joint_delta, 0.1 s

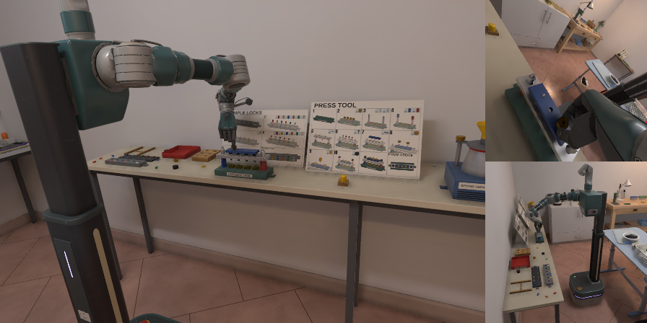R joints 84 24 -107 63 -79 107 12, 539 -179 129, 0 -1 -100, -89 -45 1, 10, tips 14 28 124, 15 62 125, 7 44 63, -10 42 56, -22 42 51. Torso joints 775. Base. Camera -549 -750 457, 85 42 -31, 42 -91 -8

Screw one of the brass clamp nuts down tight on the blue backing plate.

R481531538440622463718490t504516496i503486495m500500500r500499500l501499501 T499 B500500500
